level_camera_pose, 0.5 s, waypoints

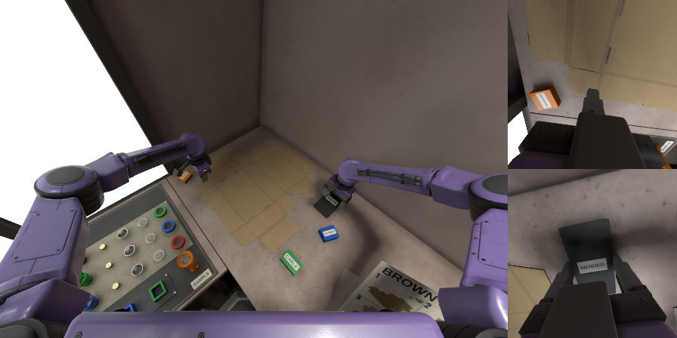R 332 717 392, 0 100 0, 64 0 -77, 74. L -214 671 471, 0 100 0, 63 0 -78, 0. Base. Head 0 52. Camera 734, 0 79 62, 100 0 0
R583679348500600500564500423074 L446668368500600500563500422000 B500500500 E500500

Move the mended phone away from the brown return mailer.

R589670342500600500582500442068
